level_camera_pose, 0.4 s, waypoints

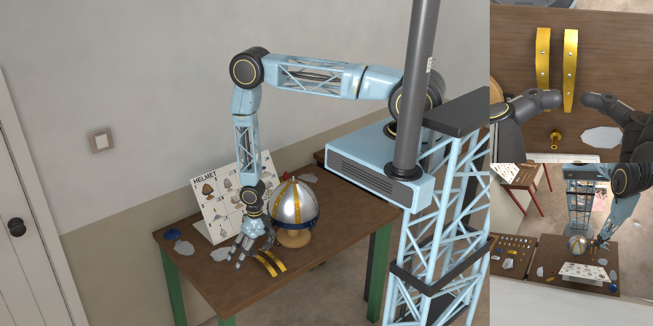R -9 1138 1308, 5 100 -6, -82 0 -58, 25, tips 0 -25 158, 30 124 157, 0 23 160, -30 125 157. Base. Camera 1200, -3 49 87, 100 6 0
R498785577505600494418500442025t500500500i500500500m500500500r500500500 B500500500

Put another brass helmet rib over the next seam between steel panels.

R498793577504600494418500443025
